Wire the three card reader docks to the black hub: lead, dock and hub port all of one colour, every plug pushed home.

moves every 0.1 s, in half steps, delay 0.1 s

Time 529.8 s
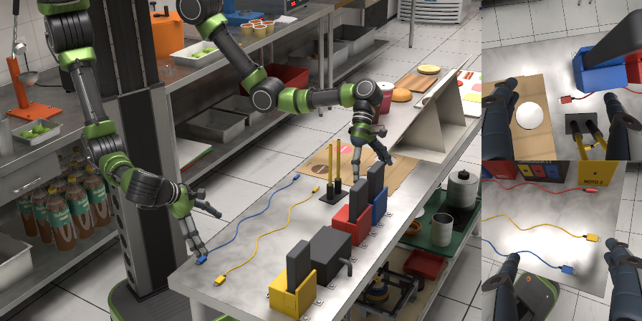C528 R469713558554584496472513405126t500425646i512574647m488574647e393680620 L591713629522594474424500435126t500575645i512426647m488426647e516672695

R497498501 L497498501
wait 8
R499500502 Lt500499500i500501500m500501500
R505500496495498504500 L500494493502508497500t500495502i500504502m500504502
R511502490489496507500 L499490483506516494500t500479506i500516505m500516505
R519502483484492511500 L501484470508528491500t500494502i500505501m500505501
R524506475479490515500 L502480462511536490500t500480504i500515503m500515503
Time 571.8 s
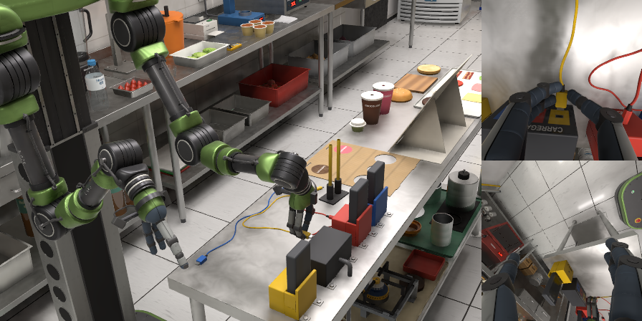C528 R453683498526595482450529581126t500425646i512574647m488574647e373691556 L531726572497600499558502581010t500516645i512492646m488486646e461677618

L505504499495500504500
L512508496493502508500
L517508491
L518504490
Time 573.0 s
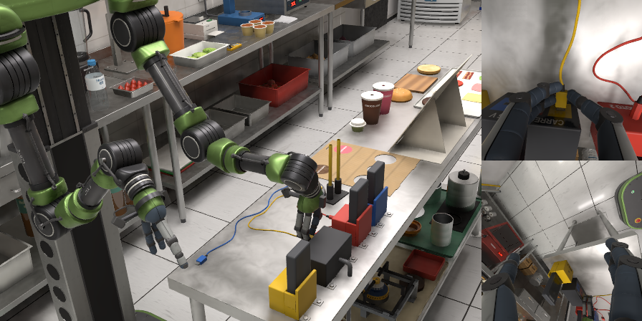C528 R452683498526595482450529581126t500425646i512574647m488574647e373691556 L536728569494600497559506581010t500515645i512492646m488486646e465673615

L508498495t500482492i500514493m500515494
L511498493t500475487i500520490m500521491
L515496490t500475486
L517496487
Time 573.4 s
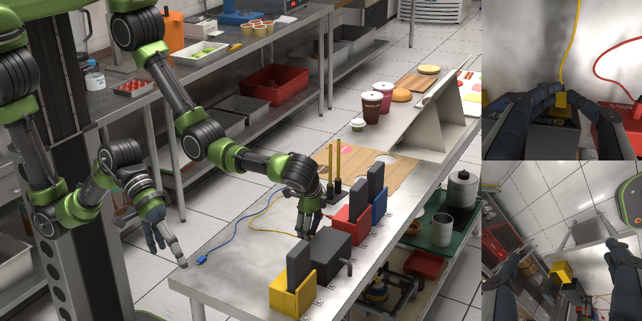C528 R452683498526595482450529581126t500425646i512574647m488574647e373691556 L536728569493600497559506581008t500514644i512492646m488486646e466673615

L521496485i500520490
L525496482
hold
hold
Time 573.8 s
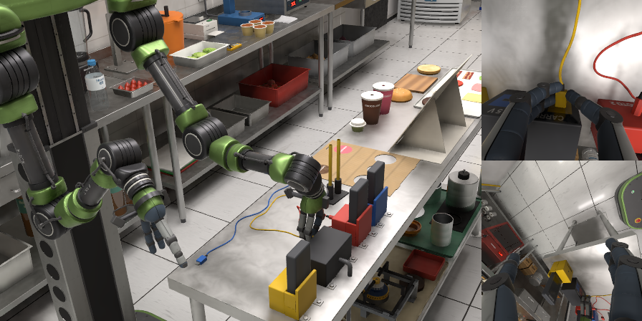C528 R452683498526595482450529581126t500425646i512574647m488574647e373691556 L538728568492600497559507581008t500514644i512492646m488486646e468671614

hold
L516498489
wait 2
L509498493
L504498498
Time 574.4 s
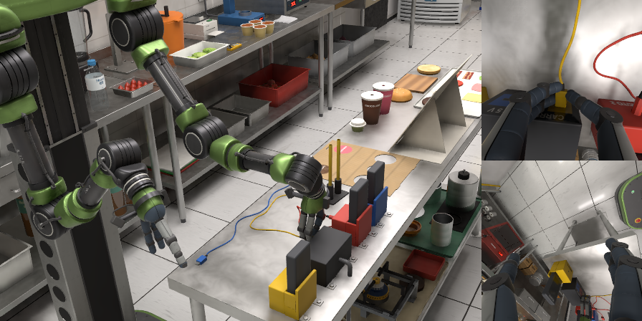C528 R452683498526595482450530581126t500425646i512574647m488574647e373691556 L538728568492600498559507581008t500514644i512492646m488486646e469670613

L500498500
L497498501
L497498501
hold
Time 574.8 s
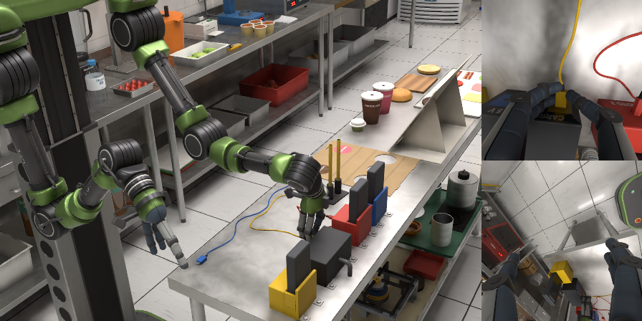C528 R453683497526595482450529581126t500425646i512574647m488574647e373691556 L537728568493600497559507581008t500514644i512492646m488486646e467671614

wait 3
Lt500476487
Lt500483492i500512493m500515493
L500498500t500497499i500498499m500503498
L500496500t500507502i500488501m500495500
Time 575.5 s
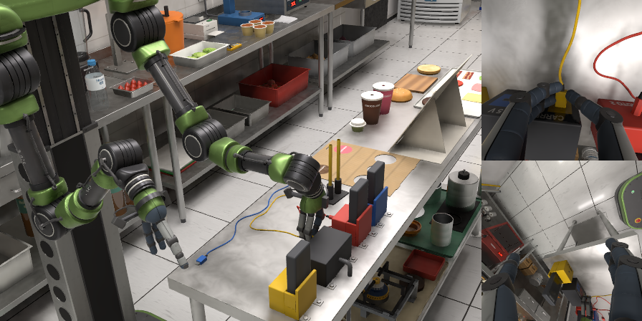C528 R453683498526595482450529581126t500425646i512574647m488574647e373691556 L537728568494600497559507581008t500514644i512492646m488485646e467672614

L500486500t500508502i500487501m500494500
L499472502t500508501i500486501m500494500
L496458511499498497500t500504500i500493500m500496500
L490446524500496496500t500504500i500495500m500496500
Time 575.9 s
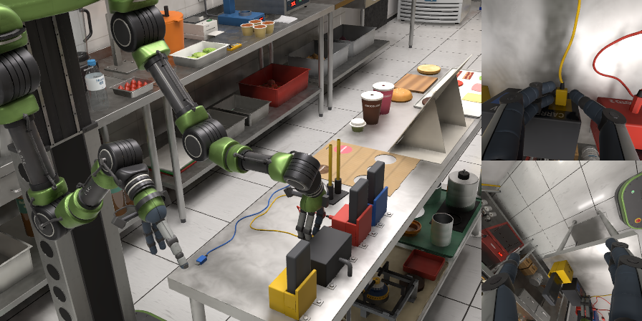C528 R453683498526595482450529581126t500425646i512574647m488574647e373691556 L538726568494600496559506581024t500521645i512480646m488480646e467672614

L487442548497488489500t500507500i500493500m500492500
L485444572497480482500
L488456595494472475500i500496500
L493472610491468472500t500502500m500498500
